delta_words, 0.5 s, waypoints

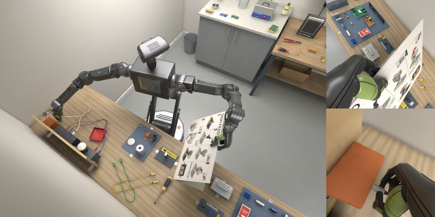R -937 1306 714, 6 93 -37, -80 26 54, 0, tips 19 35 105, 19 56 108, 7 45 62, -10 43 56, -22 42 51. L 221 960 356, -70 72 1, -51 -50 70, 0, tips 22 -46 121, 23 -59 124, 6 -52 122, -10 -43 56, -22 -42 51. Base. Camera 1364, -5 85 53, 100 5 0

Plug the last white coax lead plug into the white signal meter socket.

R left 4 up 1 near 6 tipaway 0 close 1t503524485i505477481m500500500r500500500l501500499 L right 1 up 1 away 1 tipaway 0t497460467i496526486m498518488r500499500l501501501 B500500500
